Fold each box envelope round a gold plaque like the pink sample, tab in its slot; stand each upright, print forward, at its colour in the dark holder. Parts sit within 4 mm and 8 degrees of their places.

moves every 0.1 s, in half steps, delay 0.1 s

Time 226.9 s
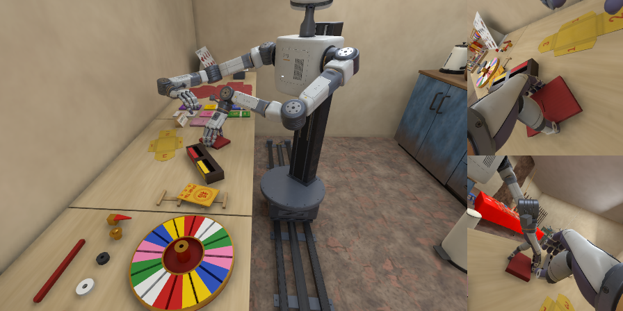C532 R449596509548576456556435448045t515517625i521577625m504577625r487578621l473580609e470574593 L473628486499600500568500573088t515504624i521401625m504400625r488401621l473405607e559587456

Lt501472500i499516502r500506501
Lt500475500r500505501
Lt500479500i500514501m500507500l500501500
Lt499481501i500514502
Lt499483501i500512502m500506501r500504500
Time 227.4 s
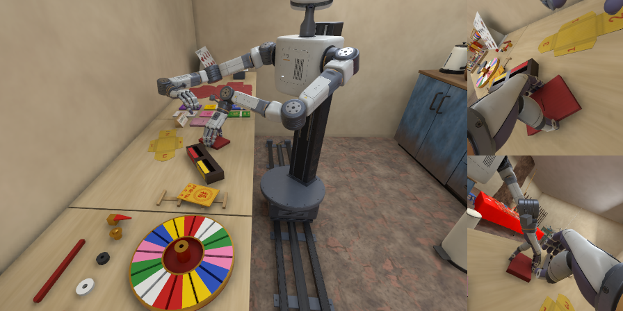C532 R449596509548576456556435448045t515517625i521577625m504577625r487578621l473580609e470574593 L473628486499600500568500573084t515501625i521402625m504401625r488402622l472406607e559587456

L500500500t499485501i500510502m500504501r500503500
L500496500t499486501
L500490500r500504500
L500480500t500484501i500511501
L501476498506500506500t500483501
L504478498513500513500t500482501r500505501
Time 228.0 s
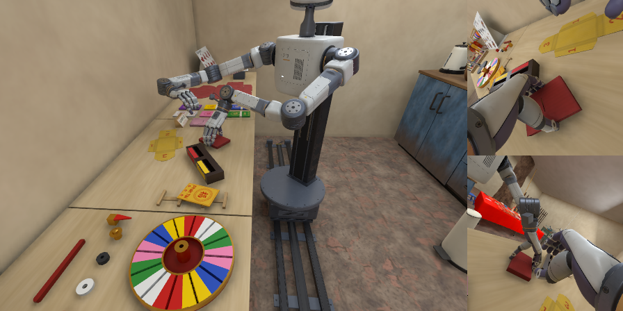C532 R449596509548576456556435448045t515517625i521577625m504577625r487578621l473580609e470574593 L474626486499600501568500573085t515502625i521403625m504402626r487402621l472406607e559586455

L506482494521500523500t500483501
L509480494529500530500
R510500495498504503500 L510478492533500535500t500485501i500509502m500503500r501503500
R526502488493508507500e506504539 L510478492534500536500t499486501i500508502e568534462
R544502483488514511500 L510480492533500537500t499487501m500502500e570534468
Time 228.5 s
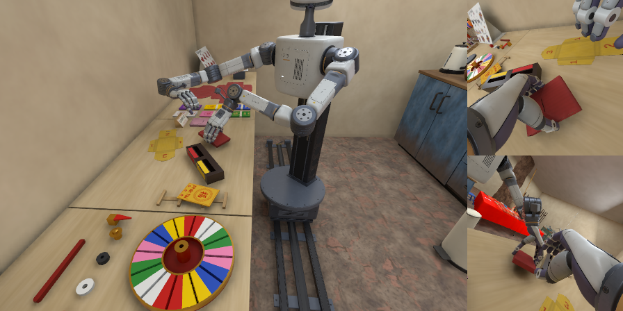C532 R451596508546577455556436447045t515517625i521577625m504577625r487578621l473580609e470575597 L474620485477595522568500573085t515502625i521402625m504402626r488402622l472406607e572594446

R556502478484518514500 L509480494532500536500i500509501
R563502475481520516500 L509482494533500535500t500484501i500510501m501503500r500504501
R564502474481520516500 L507480493533500535500t500483501
R557504477484518514500 L507484493530500531500
R545502481488514511500 L505488496525500525500t501485501
